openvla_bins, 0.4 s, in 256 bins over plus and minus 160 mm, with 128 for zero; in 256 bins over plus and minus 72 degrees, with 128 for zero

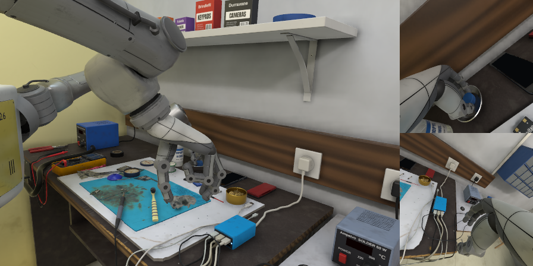R -23 105 493, -3 97 22, 96 -4 29, 50, tips 13 18 134, 26 84 135, 7 84 136, -11 43 72. L -2 116 1147, 1 97 25, -76 17 -63, 22, tips 15 -31 134, 25 -69 136, 6 -69 136, -11 -63 131. Camera 1163, 3 -98 -22

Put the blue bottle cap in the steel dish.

128 128 128 128 128 128 124 128 128 128 128 128 128 128 128 128 128 128 128 128 138 131 128 128 128 19 127 130 129 128 127 128 128 127 128 128 128 128
